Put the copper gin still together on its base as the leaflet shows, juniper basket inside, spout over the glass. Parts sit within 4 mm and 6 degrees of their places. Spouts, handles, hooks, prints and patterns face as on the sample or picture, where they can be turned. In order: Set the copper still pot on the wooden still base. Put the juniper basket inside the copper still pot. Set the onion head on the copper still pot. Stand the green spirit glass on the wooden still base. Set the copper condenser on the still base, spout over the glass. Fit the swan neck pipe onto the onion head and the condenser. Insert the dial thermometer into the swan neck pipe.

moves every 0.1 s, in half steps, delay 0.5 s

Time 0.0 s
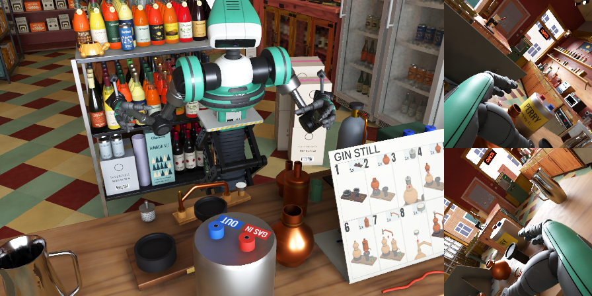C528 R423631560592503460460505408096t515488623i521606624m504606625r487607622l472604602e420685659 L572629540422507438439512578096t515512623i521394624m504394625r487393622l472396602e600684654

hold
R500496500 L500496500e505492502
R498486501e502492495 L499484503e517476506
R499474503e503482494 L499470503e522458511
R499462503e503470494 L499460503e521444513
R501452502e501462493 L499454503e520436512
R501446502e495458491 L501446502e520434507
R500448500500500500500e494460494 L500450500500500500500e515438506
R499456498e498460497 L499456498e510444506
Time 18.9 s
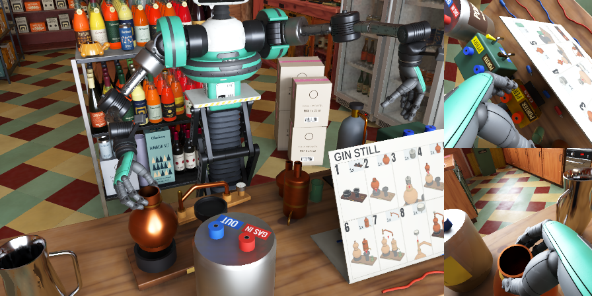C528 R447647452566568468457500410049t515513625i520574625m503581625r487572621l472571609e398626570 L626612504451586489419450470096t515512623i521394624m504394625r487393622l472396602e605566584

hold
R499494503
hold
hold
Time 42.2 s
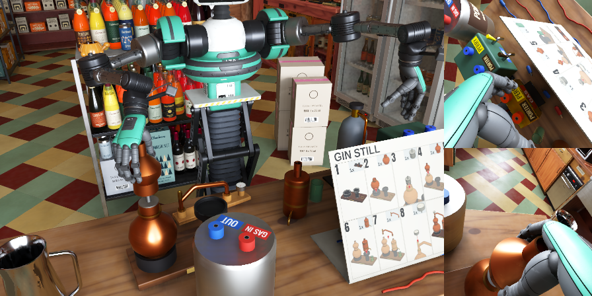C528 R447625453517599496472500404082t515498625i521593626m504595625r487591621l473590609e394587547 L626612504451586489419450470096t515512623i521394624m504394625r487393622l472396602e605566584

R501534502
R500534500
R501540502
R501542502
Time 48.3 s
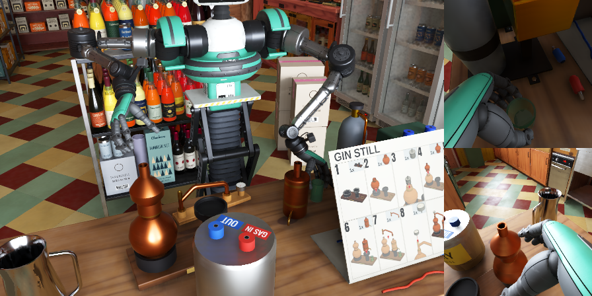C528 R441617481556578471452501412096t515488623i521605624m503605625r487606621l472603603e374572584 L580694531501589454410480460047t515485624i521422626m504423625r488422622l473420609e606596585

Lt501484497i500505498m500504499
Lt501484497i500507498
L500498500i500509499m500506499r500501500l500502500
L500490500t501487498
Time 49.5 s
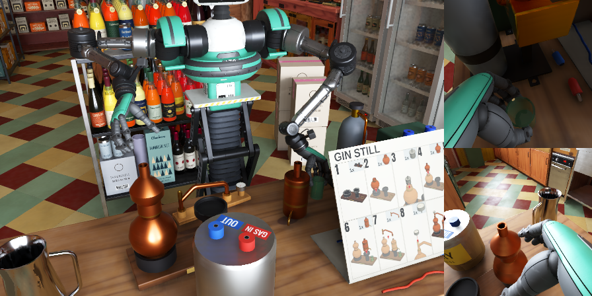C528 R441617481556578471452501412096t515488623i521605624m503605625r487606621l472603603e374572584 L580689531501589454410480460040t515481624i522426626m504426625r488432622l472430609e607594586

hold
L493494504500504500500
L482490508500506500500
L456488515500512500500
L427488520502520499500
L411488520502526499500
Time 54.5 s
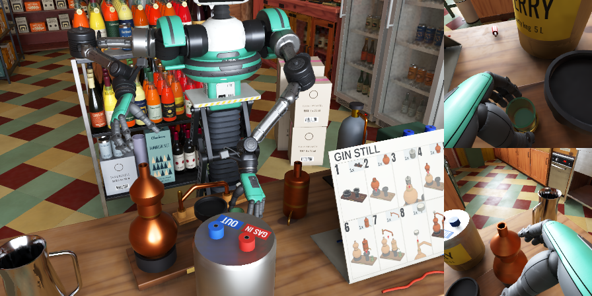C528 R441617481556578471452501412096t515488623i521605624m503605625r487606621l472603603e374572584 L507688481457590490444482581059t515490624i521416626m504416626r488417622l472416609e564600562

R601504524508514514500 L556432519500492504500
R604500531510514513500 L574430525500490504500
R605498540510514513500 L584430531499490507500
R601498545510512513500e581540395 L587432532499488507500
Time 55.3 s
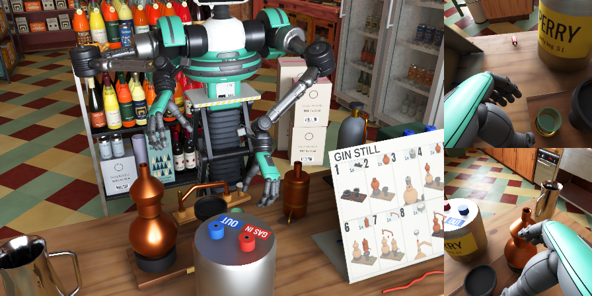C528 R467619487543586470441501419096t515488623i521605624m503605625r487606621l472603603e382583562 L521670486455588486440482578060t515491624i521416626m504416626r488416622l472414609e581588565

R597518547507510508500e612474442 L595452534499486510500
R598522544506510506500e612442451 L597454535498486508500
R594526541505508504500e611444465 L597456535498486508500
R592532538505508504500e612460479 L597458535498484508500
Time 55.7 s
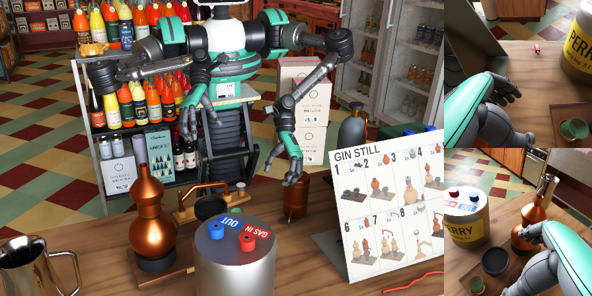C528 R487619497533590472434501425096t515488623i521605624m503605625r487606621l472603603e403591541 L540656493452586480433479572060t515491624i521416626m504416626r488416622l472414609e599580576

R592540533504508503500e611470490 L597464538498484508500
R590546530504506503500e610468500 L597468538497486506500
R587552525503506501500e606480509 L598468537495488507500
R584558519500506500500e597512517 L600474540497488506500
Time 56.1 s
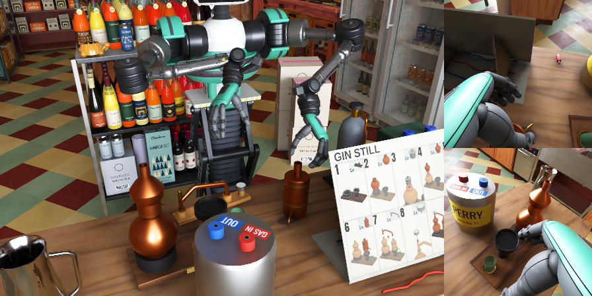C528 R508624507526593474428500431096t515488623i521605624m503605625r487606621l472603603e428587529 L560646500450582474427476564060t515491624i521416626m504416626r488416622l472414609e613575592

R582562511500504500500e591532523 L600472540497488506500
R576568505499502498500i500501500m501501500r500501500l500501499e582536528 L597474542497490506500
R569574500499502498500e568556531 L592480542498490505500
R562564495e554568534 L587474536497492504500
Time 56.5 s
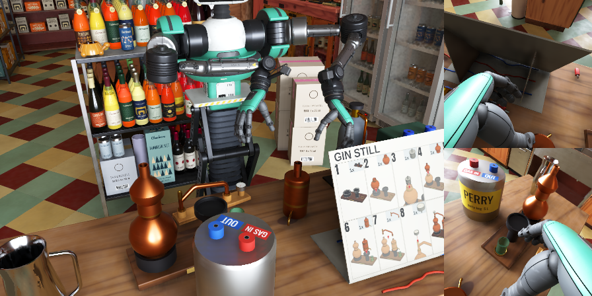C528 R527633514521594475424500435096t515488623i521605624m503605625r487606621l472603603e452579526 L581638508449579466422474557060t515491624i521416626m504416626r488416622l472414609e622573611

R541556495m500501500e533570530 L567486529499494503500
R525538495499500498500e517552522 L542490518498496501500
R509520495t500499500 L518494508
hold
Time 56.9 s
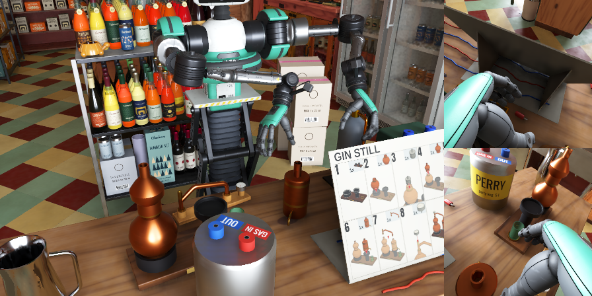C528 R545648516520594474422499438096t515488623i521605624m504605625r487606621l472603603e472584531 L603632517448575459419471551060t515491624i521416626m504416626r488416622l472414609e625576630

R497500499
hold
R500500500
R502510499
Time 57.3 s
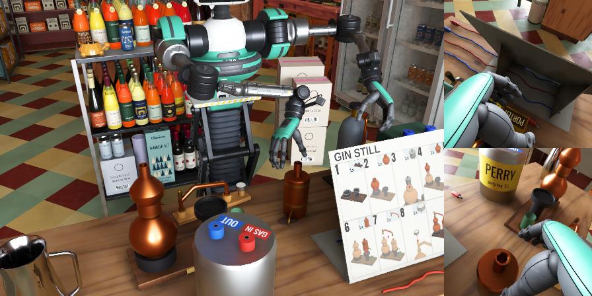C528 R553658515520594473421499438096t515488623i521604625m504606625r487607621l472601604e481597538 L616629522449573456417471548060t515491624i521416626m504416626r488416622l472414609e624578640

R504520495e500522509
R507536492499500498500e503542517
R508548489t500505501i500497500m500497500r500496500l500496502e504552523
R509554488499502498500t500507502i500495501m500495500r500494500l500495503e507552528
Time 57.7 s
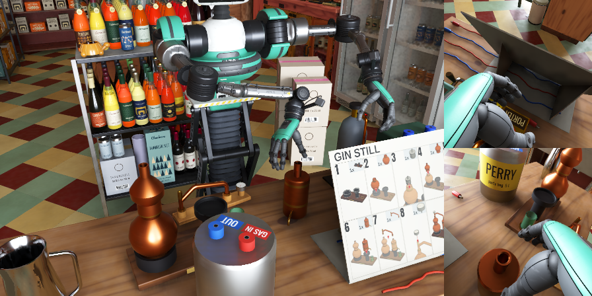C528 R553658515521594473421500438096t515487623i521604625m504606625r487607621l472601604e481598538 L616629522449574456417471548060t515491624i521416626m504416626r488416622l472414609e624578640

R509552488t500507501i500496500m500494500r500494500l500495503e511542528
R507542492t500505501m500494500r500494500l500496502e510528522
R503528494i500503498m500494500r500494500l500496502e506518515
R501516497t500500501i500507498m500494500r500494500l500495502
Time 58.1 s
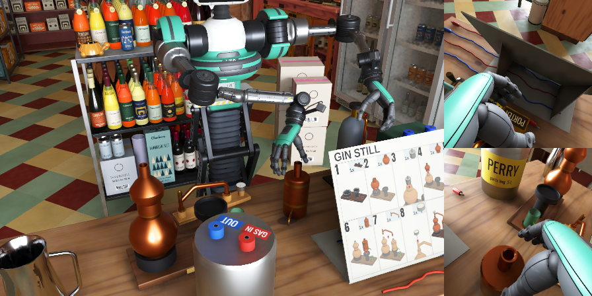C528 R554664514521594473421500438096t515488623i521604625m504606625r487607621l473601604e482602540 L616629522449574456417471548060t515491624i521416626m504416626r488416622l472414609e624578640

Rm500495500r500494500l500495501
Rm500495500r500494500l500495501
R501502497500500500500m500495500r500494500l500496500
Rt500509502i500496501m500498500r500502500l499508498
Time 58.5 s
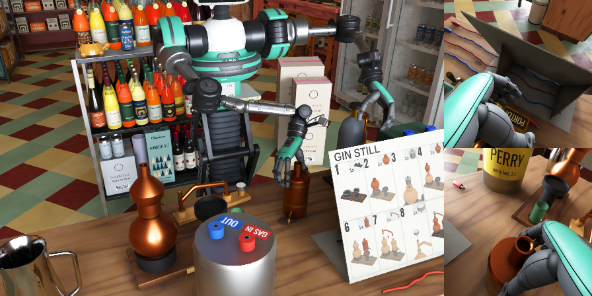C528 R556674511521594472421500439092t515491623i521598627m504599625r487598621l473593608e484611545 L616629522449574456417471548060t515491624i521416626m504416626r488416622l472414609e624578640

Rt501529504i500487503m500494500
Rt502546501i499479504m500489500l500507498
Rt502549499i499477503m500487499
R500500500t501545498i499477503m500485499
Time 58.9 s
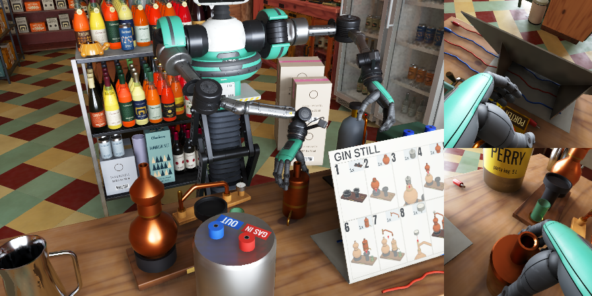C528 R556675511522594473421500439093t515491624i521603625m504593625r487591621l473587609e484612546 L616629522449574456417471548060t515491624i521416626m504416626r488416622l472414609e624578640

Ri499477503m500484498
Rt501540498i499477503m500482498
hold
R500490500
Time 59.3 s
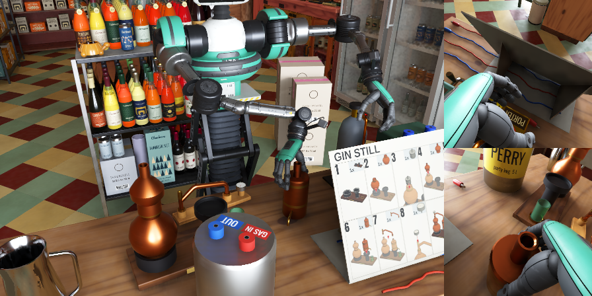C528 R556675511522594473421500439082t516499626i521599626m504593625r487593621l472594607e484612546 L616629522449574456417471548060t515491624i521416626m504416626r488416622l472414609e624578640

R500482500e495502498
R500476500
R500476500
R500484500
R500492500
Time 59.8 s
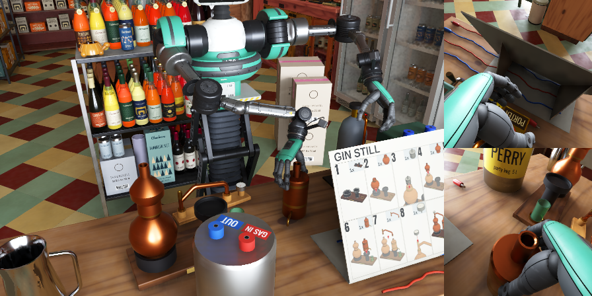C528 R556675511522594473421500439080t516502626i521599626m503594625r487593621l472595607e484612546 L616629522449574456417471548060t515491624i521416626m504416626r488416622l472414609e624578640

hold
hold
R497494499500496500500
R496488497500492500500
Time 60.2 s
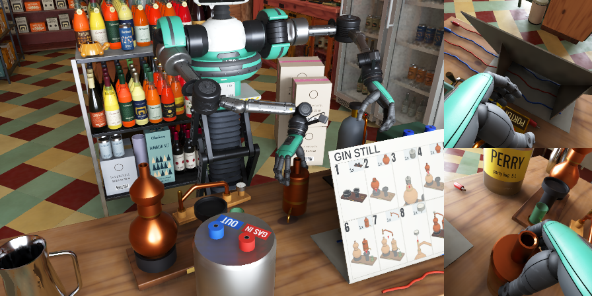C528 R556671511522594473421501439079t515502626i521599626m503594625r487593621l472595607e483612546 L616629522449574456417471548060t515491624i521416626m504416626r488416622l472414609e624578640

R490480490500482500500
R481474483500472500500
R473472476500466500500t501539498i498476503m502483499
R469470474500464500500
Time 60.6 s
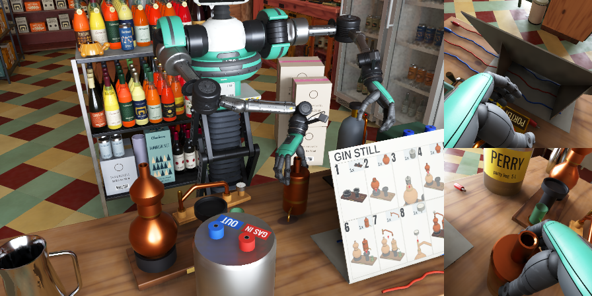C528 R556670511522594473422501438079t515502626i521599626m503594625r487593621l472595607e483612545 L616629522449574456417471548060t515491624i521416626m504416626r488416622l472414609e624578640

R467468475500464500500
R467466475500462500500e429470467
R467464475500462500500
R465462474500464500500
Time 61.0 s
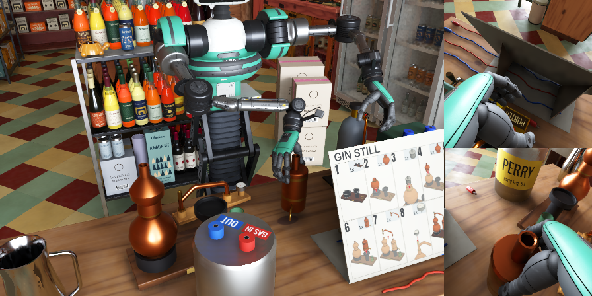C528 R553665508527594477434500425079t515502626i521599626m503594625r487593621l472595607e473610539 L616629522449574456417471548060t515491624i521416626m504416626r488416622l472414609e624578640

R463464475500464500500
R463464475500464500500
R461464476500464500500
R460464479500464500500
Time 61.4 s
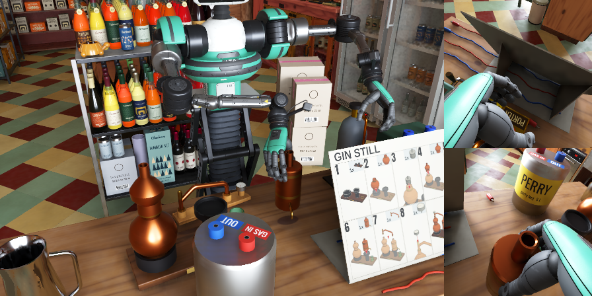C528 R547659503531594484455500411080t515502626i521599626m504594626r487593621l472595607e461606533 L616629522449574456417471548060t515491624i521416626m504416626r488416622l472414609e624578640

R460464479500464500500e429466501
R460464479500462500500
R458464478500462500500
R456464479500464500500
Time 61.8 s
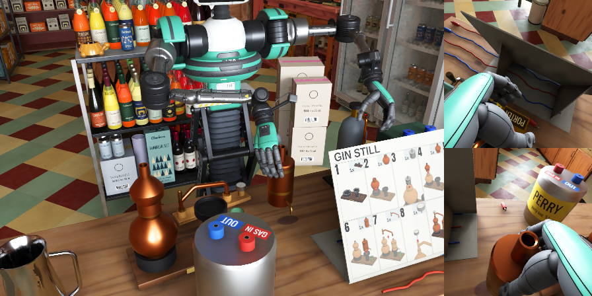C528 R539652498534594494480500402080t515502626i521599626m504594626r487593621l472595607e445600529 L616629522449574456417471548060t515491624i521416626m504416626r488416622l472414609e624578640

R454466480500464500500
R454470480500464500500
R453470478500464500500
R452472479500464500500
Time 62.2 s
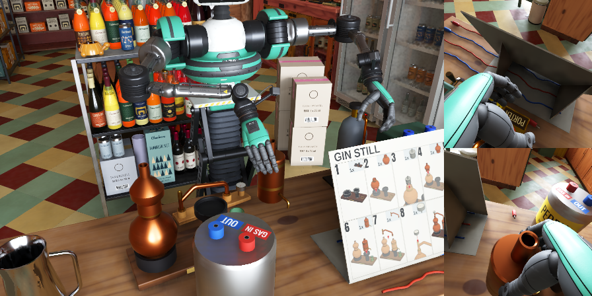C528 R531644494535594503509500400080t515502626i521599626m504594626r487593621l472595607e429593529 L616629522449574456417471548060t515491624i521416626m504416626r488416622l472414609e624578640

R452474479500464500500
R450478480500462500500
R449482478500462500500
R450484475500464500500e486494508
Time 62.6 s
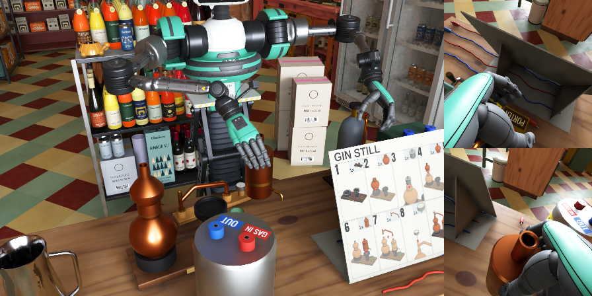C528 R521638489533594513535501406080t515502626i521599626m504594626r487593621l472595607e417589532 L616629522449574456417471548060t515491624i521416626m504416626r488416622l472414609e624578640

R450488475501464502500e495494503
R451490477498462501500
R453496478498462501500
R453500478500462500500t502538498i497475502m502482498
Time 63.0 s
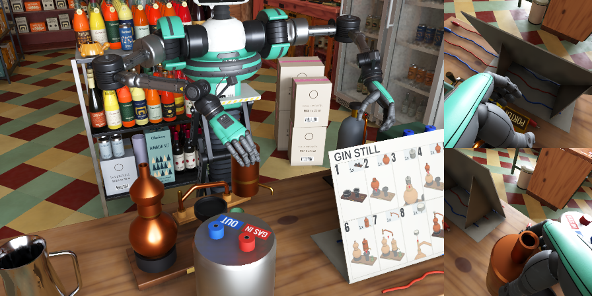C528 R511633485528594521559500419080t515502626i521599626m504594626r487593621l472595607e409586536 L616629522449574456417471548060t515491624i521416626m504416626r488416622l472414609e624578640

R457502476500462500500
R460504477500464500500
R466506480500464500500i498479502
R470508483501462502500
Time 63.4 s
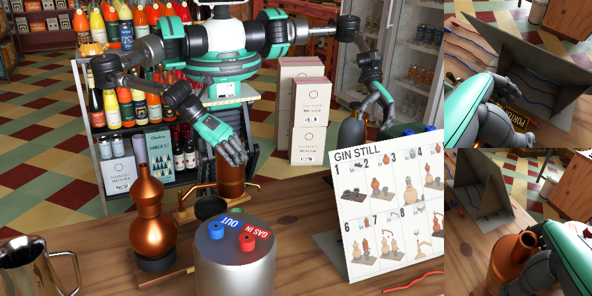C528 R500630480521594527579500438080t515502626i521599626m504594626r487593621l472595607e407585537 L616629522449574456417471548060t515491624i521416626m504416626r488416622l472414609e624578640

R478508485501464502500
R485506490498468501500
R493502495498474501500
R497500499500484500500
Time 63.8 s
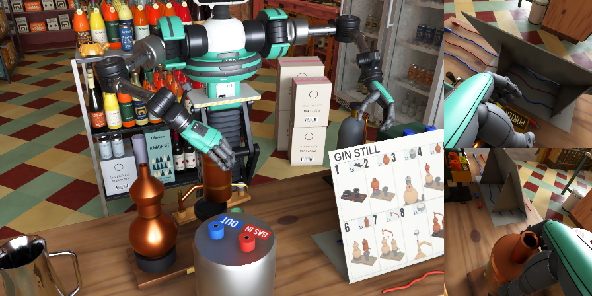C528 R490631475514594533592500462078t516502626i520596626m504594626r487593621l472595607e412588535 L616629522449574456417471548060t515491624i521416626m504416626r488416622l472414609e624578640

R500498500500492500500t499538498i499479502
hold
hold
hold
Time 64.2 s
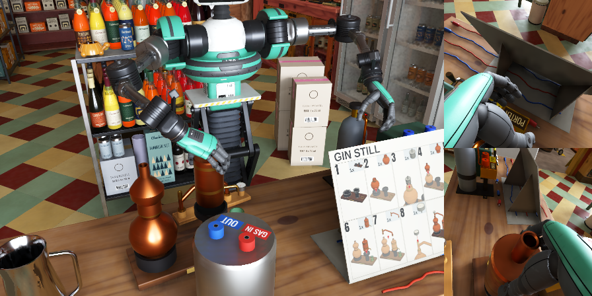C528 R486633472505594535599500486078t516502626i520597626m504594626r487593621l472595607e421589531 L616629522449574456417471548060t515491624i521416626m504416626r488416622l472414609e624578640

R500506500497500499500
R500514500495500498500
R500522500495500498500
R500528500t499528500i499484502m501486499
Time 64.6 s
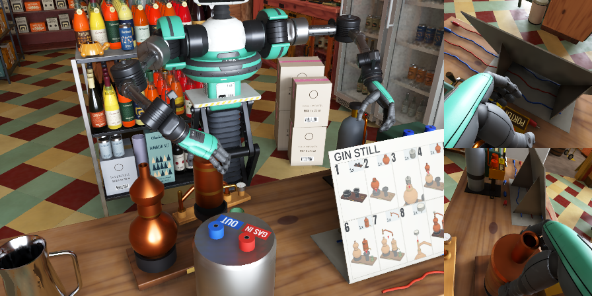C528 R485633472503594535600500492078t515502626i520597626m504594626r487593621l472595607e425589529 L616629522449574456417471548060t515491624i521416626m504416626r488416622l472414609e624578640

R500526500497500499500t500509501i500495501m501495500
R500516500t500499500i500501500m500501500
R498506501m500501500r500502500l500501499
Rt500499500i499501500m500502500r500503500l500502499
Rm500502500r500503500l500503499
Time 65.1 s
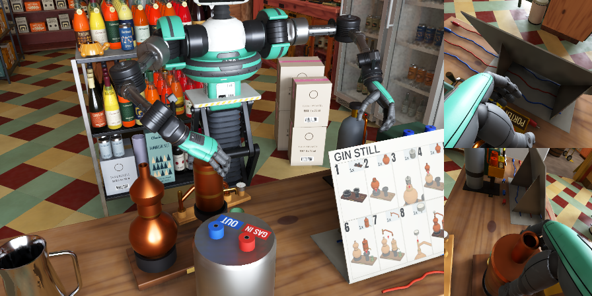C528 R486636472503595532600499492078t515502626i520597626m504594626r487593621l472595607e424590530 L616629522449574456417471548060t515491624i521416626m504416626r488416622l472414609e624578640

Rt500499500i499500500m500503500r500503500l499505498
Ri500499500
Rl500502499
R500500500i500498501r500501500
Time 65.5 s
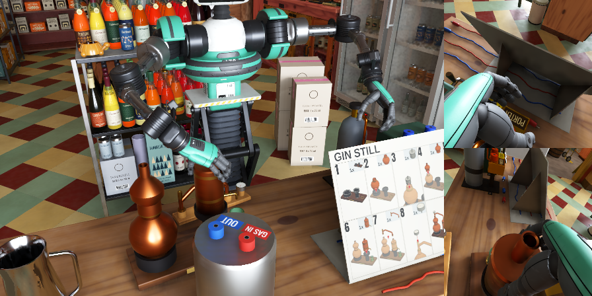C528 R486640472504595531600498492084t515499626i521600626m504595626r487594621l472595607e424592530 L616629522449574456417471548060t515491624i521416626m504416626r488416622l472414609e624578640

R501490497t501502500
R500478496e503486496
R499458489i500497501e508474493
R500444491t500498499i501498500m500498499r500497500l500498501
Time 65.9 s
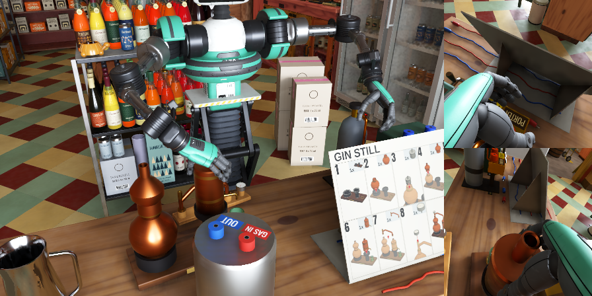C528 R486640472504595531600499492089t515496625i520602625m504599626r487598621l472599605e424592530 L616629522449574456417471548060t515491624i521416626m504416626r488416622l472414609e624578640

R511452515494508497500t499503499i501493500m500493500r500491500l500493503
R520470544487518493500t499509499i501493499m500488500r500487500l500490504
R526486568483524491500t500510499i500494498m500488500r500487500l500490503
R530500582482526489500t500511500i500493499m500488500r500488500l500489501
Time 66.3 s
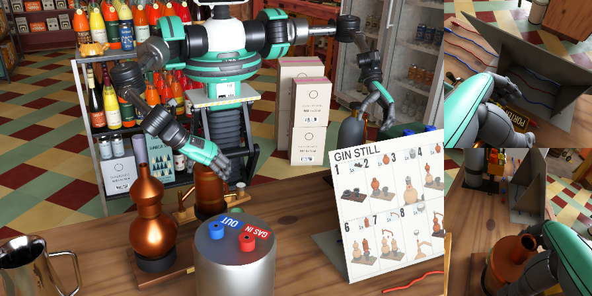C528 R485637471504595531600499492087t516498625i520601626m504599626r487598621l472599605e424591530 L616629522449574456417471548060t515491624i521416626m504416626r488416622l472414609e624578640

R529514585480526488500t500512500i500489500m500488500r500488500l500488500
R525524578479528491500t500511500i500487500m500488500r500495500l500490500
R518534570479528491500t500509500i500488500m500495500r500495500l500496500
R509544566481528490500t500502500i500495500m500496500l500497500
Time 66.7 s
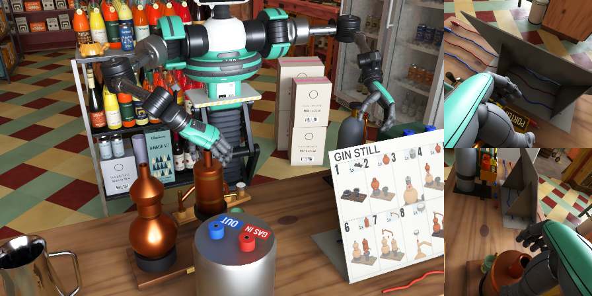C528 R489629476509597525599495484072t515504625i521592626m504589626r487588621l472591609e416587533 L616629522449574456417471548060t515491624i521416626m504416626r488416622l472414609e624577640

R496550559482528492500t500502500i500495500
R489554554483528491500t500503500i500498500
R483556548484526493500t500499500i500499500
R479556544487524493500t500505499i500497499m500498499
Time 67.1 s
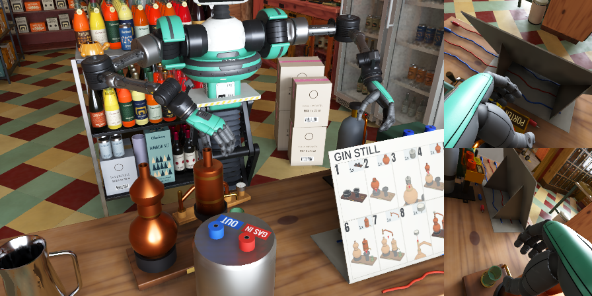C528 R494632492518598506593485465045t515517624i521579625m504575625r487576621l472577609e398588544 L616629522449574456417471548060t515491624i521416626m504416626r488416622l472414609e624577640

R474556540487524493500t500501500i500498500m500500499
R471558539485524494500m500501500e480524541
R467560539485526494500m500501501e483526539
R463564541484528495500e488524532
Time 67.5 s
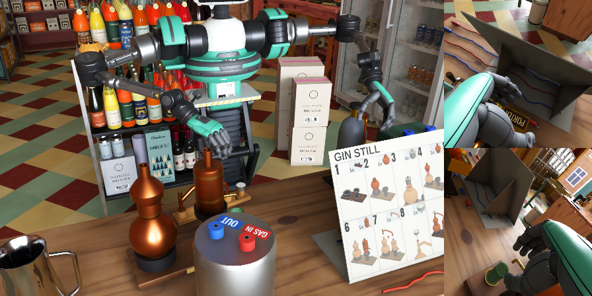C528 R493645505524596487581473448038t515521624i521574625m504572625r487573621l472575609e386589557 L616629522449574456417471548060t515491624i521416626m504416626r488416622l472414609e624577640

R463562544482528496500e494526526
R468552541482530496500
R476540532483530498500
R487526521485522502500
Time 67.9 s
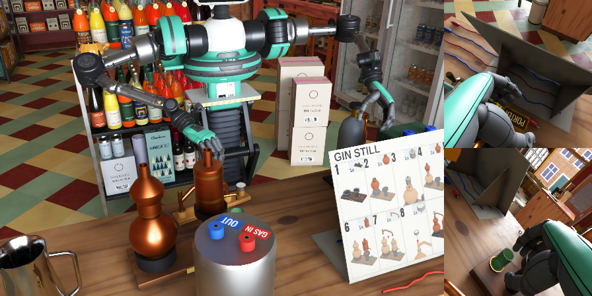C528 R488656512524594475571465439035t515522624i521572625m504572625r487573621l472575609e383592564 L616629522449574456417471548060t515491624i521416626m504416626r488416622l472414609e624578640

R494514510489514501500
R499504503494508501500
hold
hold
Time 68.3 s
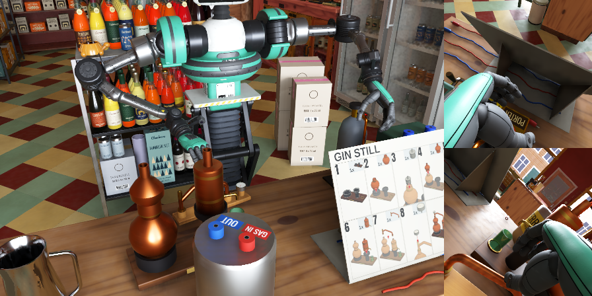C528 R479669520519588457553454429036t515522624i521572625m504572626r487573621l472575609e382600570 L616629522449574456417471548060t515491624i521416626m504416626r488416622l472414609e624578640

R500510496
R501520490t500503500i500497500m500496500r500497500l500498500
R506532485t500505500i500495500m500494500r500495500l500495500
R505540481t500505500i500495500m500494500r500495500
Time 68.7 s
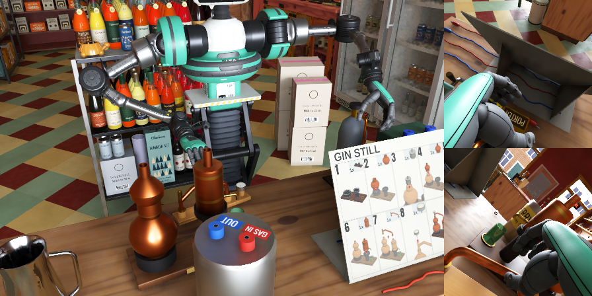C528 R478670521515586451548450428036t515522624i521572625m504572626r487573621l472575609e383604571 L616629522449574456417471548060t515491624i521416626m504416626r488416622l472414609e624578640

R505536484500502500500t500504500i500495500m500494500r500495500l500495500
R503526489t500504500i500495500m500494500r500495500l500495500
R502512495t500504500i500495500m500494500r500495500l500495500
Rt500504500i500495500m500494500r500495500l500494500
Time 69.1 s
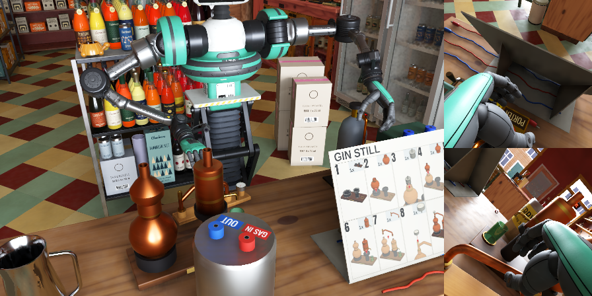C528 R479673520515586451548450428032t515523624i521570625m504570626r487572621l472574609e383605571 L616629522449574456417471548060t515491624i521416626m504416626r488416622l472414609e624578640

Rt500504500i500495500m500494500r500495500l500494500
Rt500499500i500495500m500498499r500495500l500494500
Rt500499500i500495500m500499499r500495500l501494500
Rt500504499i500499500m500497499r500494500l501493500
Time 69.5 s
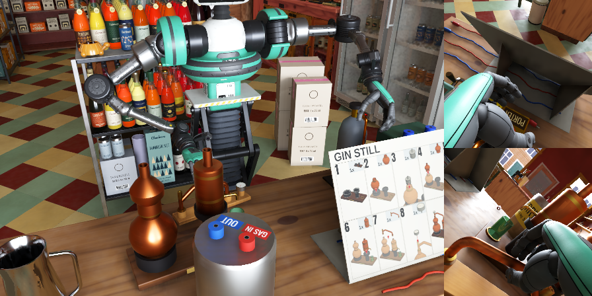C528 R480680517514586451548450428020t515528624i521564625m504562626r487565621l472567609e386611570 L616629522449574456417471548060t515491624i521416626m504416626r488416622l472414609e624578640

Rt500511498i500498499m500496499r500494500
Rt501516496i500496498m500495499r500498499
Rt502518495i500494497m500495498r501496499
Rr501495498
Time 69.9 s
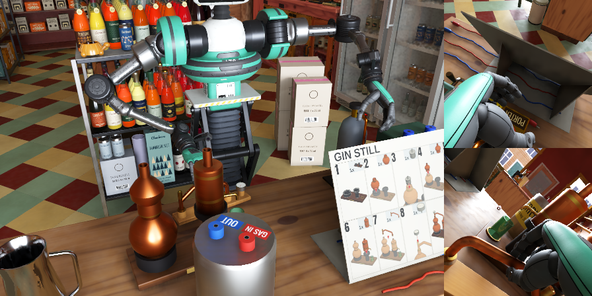C528 R480680517514586451548450428015t515529625i521558626m504559626r487559622l472559609e386611570 L616629522449574456417471548060t515491624i521416626m504416626r488416622l472414609e624578640

Rr501496498
Rt501516495r501495498
R500494500r501496498
R500484500
R500474500
R500468500i499493498m501495497r500498499
